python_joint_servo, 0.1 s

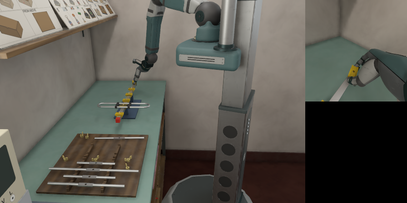R joints 26 69 100 -34 41, 599 -225 98, 38 25 -89, 54 -84 -1, 22, tips 15 21 125, 15 71 125, 6 45 63. Torso joints 792. Base. Camera -257 1147 623, 43 -82 -39, -89 -46 -3
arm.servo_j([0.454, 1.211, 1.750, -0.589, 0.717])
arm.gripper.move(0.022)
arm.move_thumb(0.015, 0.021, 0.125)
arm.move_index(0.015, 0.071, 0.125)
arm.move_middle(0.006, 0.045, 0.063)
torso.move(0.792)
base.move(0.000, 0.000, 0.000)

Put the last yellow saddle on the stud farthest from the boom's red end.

arm.servo_j([0.451, 1.212, 1.745, -0.586, 0.719])
arm.gripper.move(0.007)
arm.move_thumb(0.016, 0.029, 0.123)
arm.move_index(0.016, 0.063, 0.123)
